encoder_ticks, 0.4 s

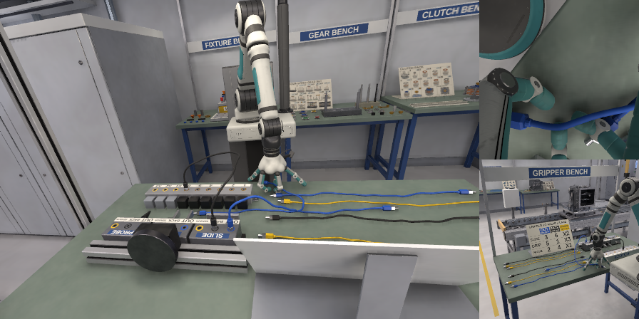R joints -15 23 135 0 22 31, 412 97 4, 0 0 -100, 96 -27 0, 26, tips 0 -21 133, 113 -36 129, 13 17 133, -12 17 133, -110 -36 132. Torso joints 659. Base. Camera 1152 87 473, -90 -14 -41, -10 99 -11
1875,2311,3581,2049,2299,2399,26,0,-21,133,113,-36,129,13,17,133,-12,17,133,-110,-36,132,659,0,0,2048

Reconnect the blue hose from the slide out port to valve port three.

1904,2276,3642,2173,2238,2442,33,0,-25,133,113,-36,129,14,20,133,-14,20,133,-114,-37,128,659,0,0,2048
